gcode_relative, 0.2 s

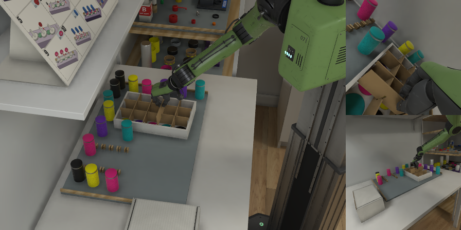R 284 -537 102, -16 -18 -97, 76 -65 -1, 0, tips 15 41 124, 21 54 125, 4 55 126, -10 40 66. Base. Camera 876 757 1293, -33 -67 -66, -90 44 0

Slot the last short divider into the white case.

G91 G1 X-0.1 Y-0.6 Z-8.8 A0.1 B0.4 C0.1 S0.6
